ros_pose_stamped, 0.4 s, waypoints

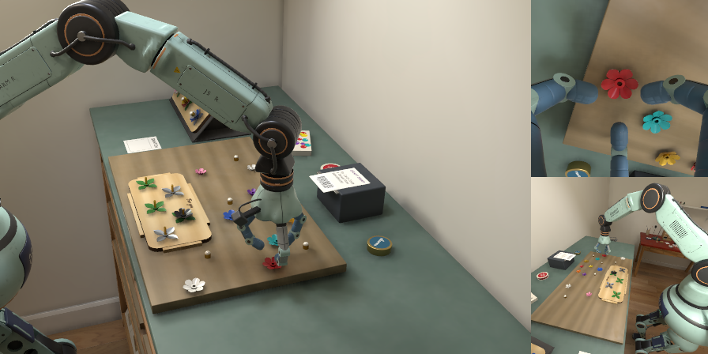R 520 -303 54, 0 1 -100, 11 99 1, 44, tips 0 -30 133, 26 15 133, -26 15 132. Base. Camera 172 -1209 761, 30 82 -49, 94 -33 1
pose: {position: {x: 0.5199, y: -0.3025, z: 0.0543}, orientation: {x: 0.058, y: 0.998, z: 0.005, w: 0.002}}
gripper: {position: 0.0438}
thumb: {thumb_x: 0.0000, thumb_y: -0.0302, thumb_z: 0.1327}
index: {index_x: 0.0256, index_y: 0.0148, index_z: 0.1325}
middle: {middle_x: -0.0260, middle_y: 0.0147, middle_z: 0.1324}
base: {forward: 0.0000, left: 0.0000, turn_left: 0.000}

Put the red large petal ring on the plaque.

pose: {position: {x: 0.5168, y: -0.3035, z: 0.0255}, orientation: {x: 0.049, y: 0.999, z: 0.006, w: 0.001}}
thumb: {thumb_x: 0.0000, thumb_y: -0.0303, thumb_z: 0.1327}
index: {index_x: 0.0255, index_y: 0.0148, index_z: 0.1324}
middle: {middle_x: -0.0261, middle_y: 0.0147, middle_z: 0.1323}
base: {forward: 0.0001, left: 0.0000, turn_left: 0.000}
